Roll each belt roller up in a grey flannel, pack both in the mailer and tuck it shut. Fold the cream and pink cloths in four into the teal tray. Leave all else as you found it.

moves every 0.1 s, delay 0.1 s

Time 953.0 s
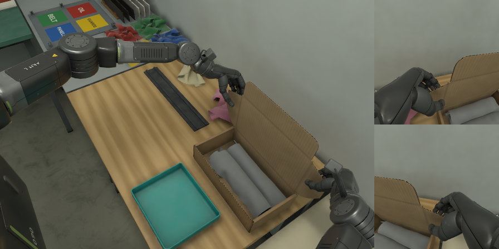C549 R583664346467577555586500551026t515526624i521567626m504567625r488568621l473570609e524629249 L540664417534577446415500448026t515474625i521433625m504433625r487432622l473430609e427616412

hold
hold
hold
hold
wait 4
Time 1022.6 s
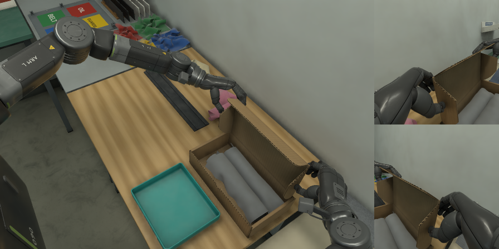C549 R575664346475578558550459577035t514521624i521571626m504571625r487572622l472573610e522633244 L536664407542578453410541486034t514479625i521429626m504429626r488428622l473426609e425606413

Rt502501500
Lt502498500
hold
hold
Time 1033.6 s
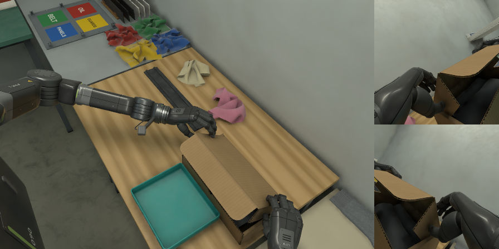C549 R554680333501566575528428563031t514524624i521571626m504570625r487564622l472566610e502659220 L515680393569567471430572500033t515478624i521429625m504429626r488428622l473426609e391648415

Lt501501500i499501500
hold
hold
hold
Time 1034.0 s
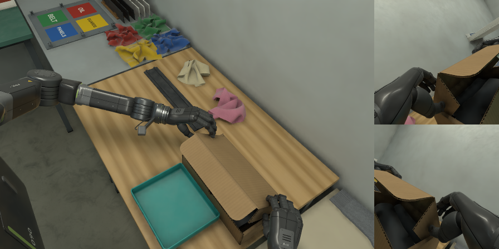C549 R554680333501566575528428563031t514524624i521571626m504570625r487564622l472566610e502660220 L515680393569567471430572500034t515478624i521429625m504429626r488428622l473426609e391648415

Lt502500500
hold
hold
hold
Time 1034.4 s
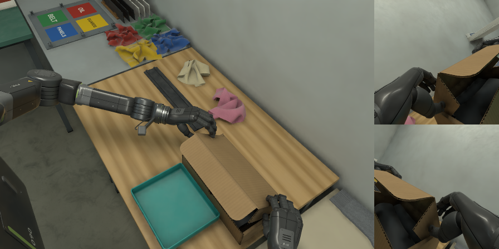C549 R554680333501566575528428563031t514524624i521571626m504570625r487564622l472566610e502660220 L515680393569567471430572500034t515478624i521429625m504429626r488428622l473426609e391648415

hold
Li501501500
hold
hold
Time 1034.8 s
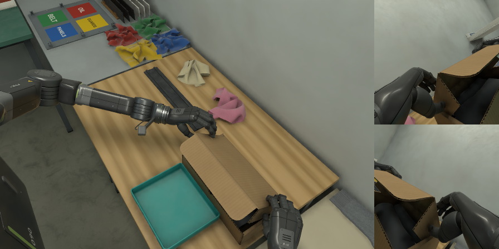C549 R554680333501566575528428563031t514524624i521571626m504570625r487564622l472566610e502660220 L515680393569567471430572500034t515478624i521429625m504429626r488428622l473426609e391648415

hold
Lt501500501
hold
hold
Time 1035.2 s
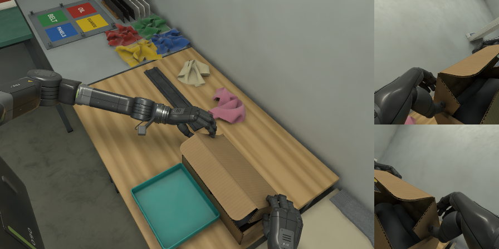C549 R554680333501566575528428563031t514524624i521571626m504570625r487564622l472566610e502660220 L515680393569567471430572500034t515478625i521429625m504429626r488428622l473426609e391648415

Li499500500
hold
Lt501500500
hold
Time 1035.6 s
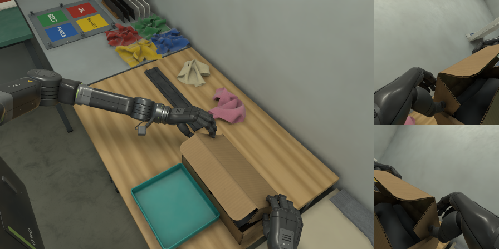C549 R554680333501566575528428563031t514524624i521571626m504570625r487564622l472566610e502660220 L515680393569567471430572500034t515478625i521429625m504429626r488428622l473426609e391648415

Lt500500499
hold
hold
Li501500501
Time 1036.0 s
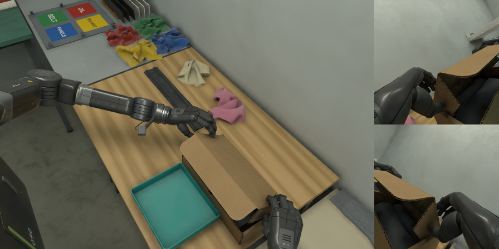C549 R554680333501566575528428563031t514524624i521571626m504570625r487564622l472566610e502660220 L515680393569567471430572500034t515478624i521429625m504429626r488428622l473426609e391648415

hold
Lt501500500
L499499499
Li500501499
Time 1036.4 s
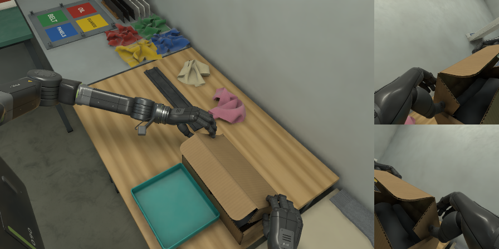C549 R554680333501566575528428563031t514524624i521571626m504570625r487564622l472566610e502660220 L515680393569567471430572500034t515478624i521428626m504429626r488428622l473426609e391648414

hold
hold
hold
hold
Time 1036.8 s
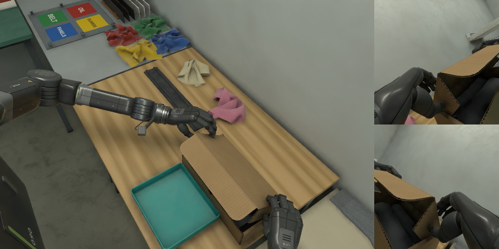C549 R554680333501566575528428563031t514524624i521571626m504570625r487564622l472566610e502660220 L515681393569567471430572500034t515478624i521428625m504429626r488428622l473426609e391648415

hold
Lt501500501i499501500
hold
hold
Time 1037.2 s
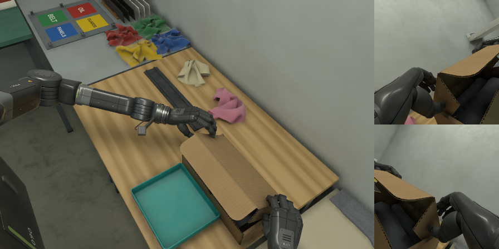C549 R554680333501566575528428563031t514524624i521571626m504570625r487564622l472566610e502660220 L515680393569567471430572500034t515478625i521428626m504429626r488428622l473426609e391648415

hold
Lt501500500
hold
Li500502499
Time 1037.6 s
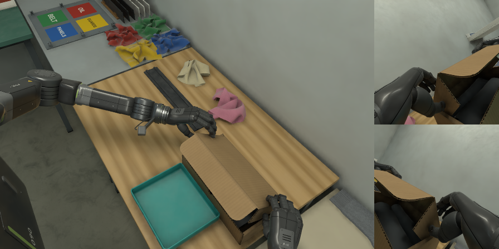C549 R554680333501566575528428563031t514524624i521571626m504570625r487564622l472566610e502660220 L515680393569567471430572500034t515478625i520428626m504429626r488428622l473426609e391648415

hold
Li501501499
Li501501500
Lt501500499
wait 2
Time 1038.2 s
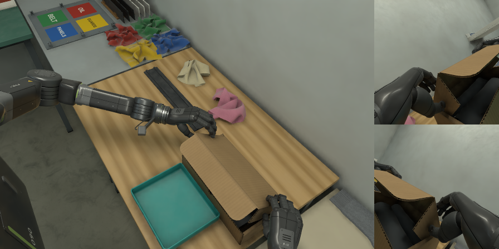C549 R554680333501566575528428563031t514524624i521571626m504570625r487564622l472566610e502660220 L515681393569567471430572500034t515478624i521429625m504429626r488428622l473426609e391648415

hold
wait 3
Li499501500
Lt501500501
hold
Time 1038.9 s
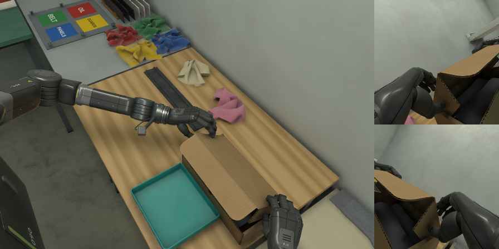C549 R554680333501566575528428563031t514524624i521571626m504570625r487564622l472566610e502660220 L515680393569567471430572500034t515478624i521429625m504429626r488428622l473426609e391648414

hold
Lt501499500
hold
hold
Li501501500
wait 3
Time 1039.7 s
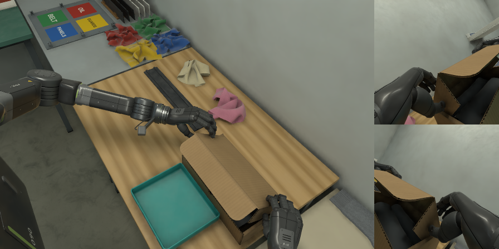C549 R554680333501566575528428563031t514524624i521571626m504570625r487564622l472566610e502660220 L515680393569567471430572500034t515478625i521429625m504429626r488428622l473426609e391648415

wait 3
Li500500501
hold
hold
Li499501500
hold
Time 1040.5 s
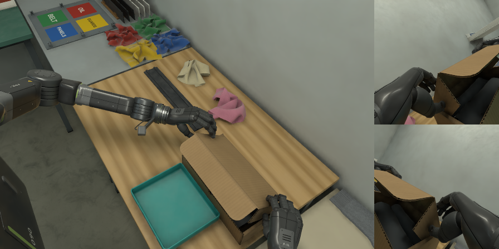C549 R554680333501566575528428563031t514524624i521571626m504570625r487564622l472566610e502660220 L515680393569567471430572500034t515478625i521428626m504429626r488428622l473426609e391648415

Li499501499
Li500501499
hold
hold
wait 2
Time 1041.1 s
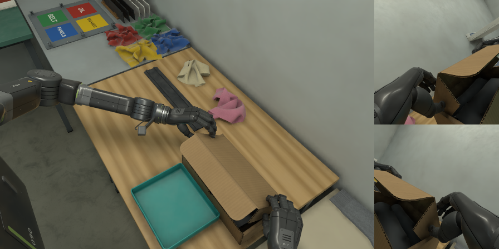C549 R554680333501566575528428563031t514524624i521571626m504570625r487564622l472566610e502660220 L515681393569567471430572500034t515478624i521429625m504429626r488428622l473426609e391648415

hold
Lt500500499
hold
hold
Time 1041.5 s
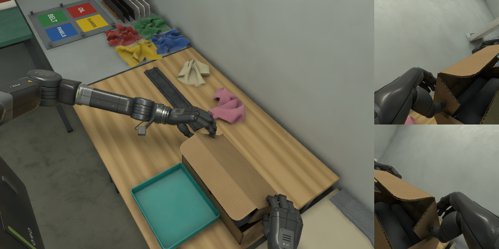C549 R554680333501566575528428563031t514524624i521571626m504570625r487564622l472566610e502660220 L515681393569567471430572500034t515478624i521429625m504429626r488428622l473426609e391648415

Li501501499
Lt501500500
Lt501500501
Li500499500m500501499r500501500l500502500
Lt501496500i499502500m500503499r500506500l500506500
Lt501497499i499501500m500502499
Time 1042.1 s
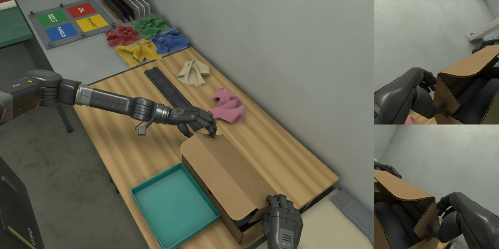C549 R554680333501566575528428563031t514524624i521571626m504570625r487564622l472566610e502660220 L515680393569567471430572500034t515478624i521428625m504430625r488429622l473427609e391648415

Lt500497499i500502500m500499500r500498500l500498500
Lt500497500m500501500r500502500l500502500
hold
hold
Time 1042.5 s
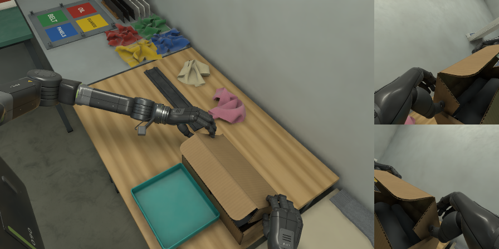C549 R554680333501566575528428563031t514524624i521571626m504570625r487564622l472566610e502660220 L515681393569567471430572500031t515476624i521429625m504431625r488432622l473430609e391648415

Lt501498500m500501500r500503500l500503500
Lt501499500m500501500
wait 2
Lt501500500
hold
Li500501500
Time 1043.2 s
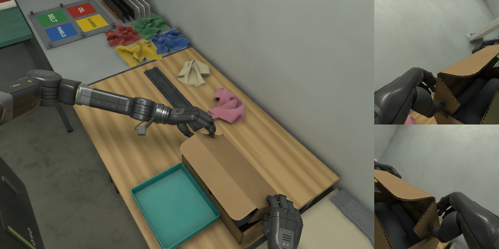C549 R554680333501566575528428563031t514524624i521571626m504570625r487564622l472566610e502660220 L515680393569567471430572500031t515477624i521429625m504433625r488436622l473434609e391648415

hold
hold
hold
hold
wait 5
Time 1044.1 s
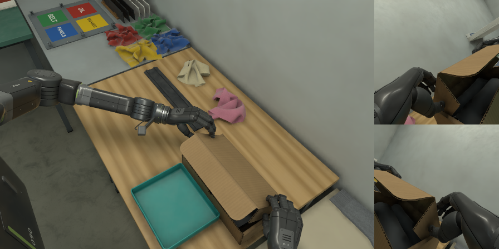C549 R554680333501566575528428563031t514524624i521571626m504570625r487564622l472566610e502660220 L515680393569567471430572500031t515477624i521429625m504433625r488436622l473434609e391648415

hold
hold
hold
hold
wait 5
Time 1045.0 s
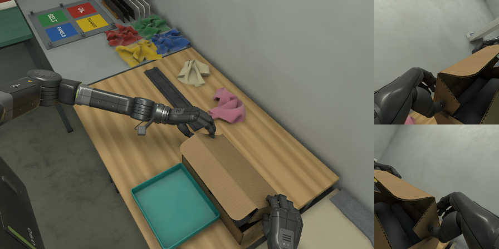C549 R554680333501566575528428563031t514524624i521571626m504570625r487564622l472566610e502660220 L515680393569567471430572500031t515477624i521429625m504433625r488436622l473434609e391648415

hold
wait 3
R499498499499499500500
R501494497496500501500i500499499r500501500l500501500
R503489494494500503500t501498500i500500499m500502500r500505500l500505500
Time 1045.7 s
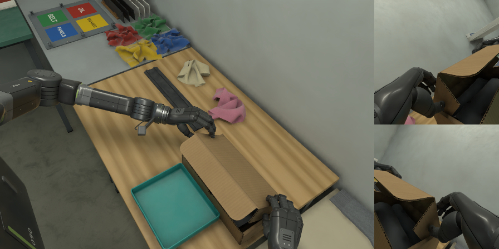C549 R554680332500568574529429565032t514524624i521571626m504570625r487565622l472566610e503658220 L515681393569567471430572500031t515477624i521429625m504433625r488436622l473434609e391648415

R505484492492500504500t501496501i500503500m500504500r500509500l500509500
R504483492490500505500r500508500l500508500
R503484495489501506500t500496500i500504500m500504500r500507500l500507499
R500486498489501506500t500498500m500502500r500503500 Lt500501500
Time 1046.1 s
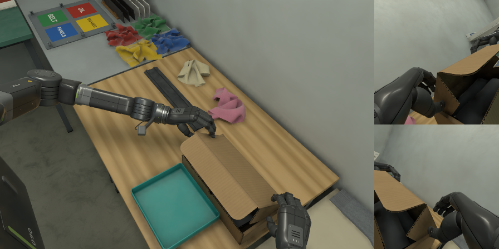C549 R556674329495577564534441573039t515520624i521574626m504574625r487574622l472576610e511643216 L515680393569567471430572500031t515476624i521428625m504433625r488436622l473434609e391648415

R500487500489501506500t500498500i500502500m500502500r500503500l500503500
R499488500489500507500t500498500i500502500m500502500r500502500l500502500e515465504
R499489500489500507500i500502500
R499488500489501507500t500498500i500502500m500502500r500502500l500502500
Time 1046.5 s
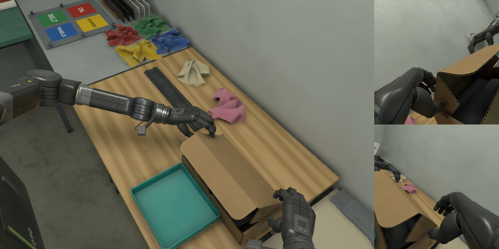C549 R556670329488585551539457581044t515517624i521576625m504576625r487577622l472579609e517629217 L515680393569567471430572500031t515477624i521428625m504433625r488436622l473434609e391648415

R498489500489501507500
R498490500489501506500t500498500i500502500m500502500r500502500l500502500
R498491500490501505500
R497490500491501504500t500498500i500502500m500502500r500502500l500501500
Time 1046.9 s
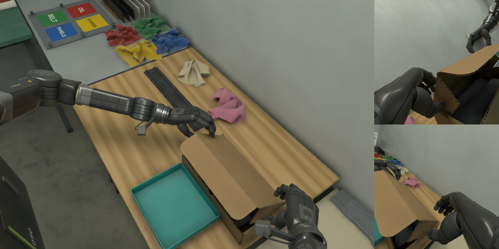C549 R555667329481591538544474586048t515516624i521578625m504578625r487579622l472581609e520621220 L515680393569567471430572500031t515477624i521428625m504433625r488436622l473434609e391648415

R496491499491501502500
R495492500492502501500t500498500i500502500m500502500r500502500l500502500
R493493501493503500500
R491493503493503498500t500498500i500502500m500502500r500502500l500502500
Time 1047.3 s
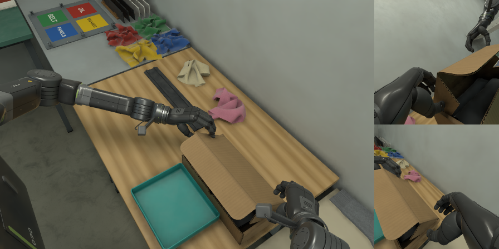C549 R553664328480594527547485587052t515514624i521580625m504580625r487581622l472583609e521616222 L515680393569567471430572500032t515477624i521428625m504433625r488436622l473434609e391648415

R488493506493505497500
R485493509493506497500t500497500i500502500m500502500r500502500l500502500e504483509
R481494511493508498500
R479494513493509497500i500502500m500502500r500502500l500502500
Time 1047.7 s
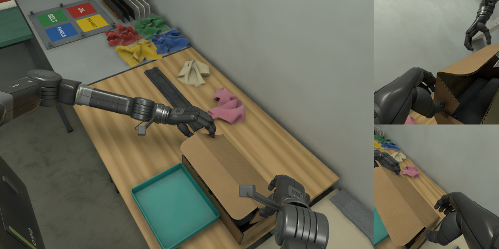C549 R548662331485597519554492584056t515511624i521582625m504582625r487583622l472585609e523610226 L515680393569567471430572500032t515477624i521428625m504433625r488436622l473434609e391648415

R478494515494509497500t500498500i500502500m500502500r500502500
R478495516495509498500i500502500m500502500r500502500l500502500
R478497516495509498500t501498500i500502500m500502500r500502500
R479498517495509497500l501502500
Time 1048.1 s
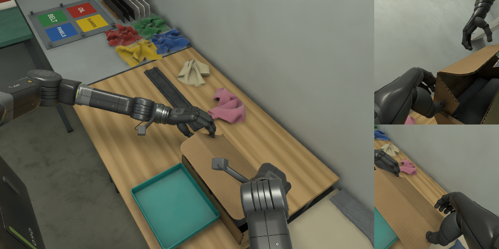C549 R539660338491599513564496577060t515509624i521584625m504584625r487585622l472587609e525606234 L515680393569567471430572500032t515477624i521428625m504433625r488436622l473434609e391648415

R479500517496510497500
R478502519496510497500t500499500i500501500m500501500r500501500l500501500
R476504521497511496500e503497538
R475506523497511495500t500499500e501498541
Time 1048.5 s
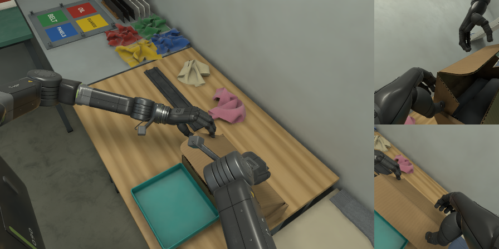C549 R531662346497600508575497566062t515508624i521585625m504586625r487586622l472589609e526605247 L515680393569567471430572500032t515477624i521428625m504433625r488436622l473434609e391648415

R476507523498510495500e498499545
R478509521498509495500t500499500i500501500m500501500r500501500
R482505517498508496500
R487504511499506497500
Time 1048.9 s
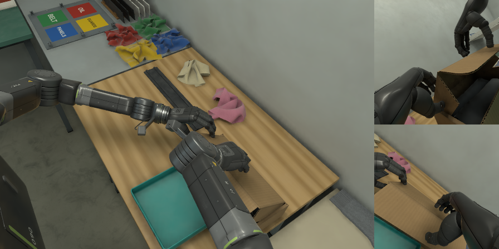C549 R522665355505600505583493556064t515508624i521586625m504586625r487587622l472589609e525606264 L515680393569566471430572500032t515477624i521428625m504432625r488436622l473434609e391648415

R493501505
R497500501500501500500
hold
R500499498500500500500
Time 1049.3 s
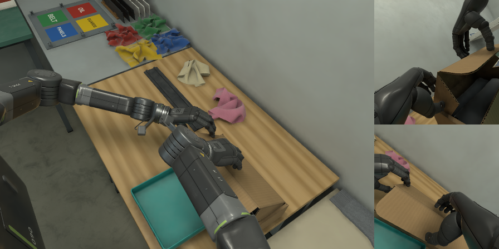C549 R520666356506600504584493553064t515507624i521586625m504586625r487587622l472589609e524606267 L515680393569567471430572500032t514477624i521428625m504432625r488436622l473434609e391648415

hold
hold
hold
hold
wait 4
